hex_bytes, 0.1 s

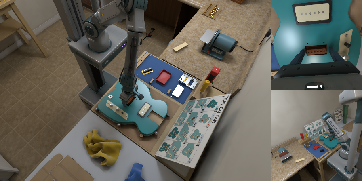R -27 932 462, 1 100 0, -58 0 -81, 86. Base. Camera 988, 1 87 49, 100 -1 0

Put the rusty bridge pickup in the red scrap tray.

8047FE805800800800943800800800
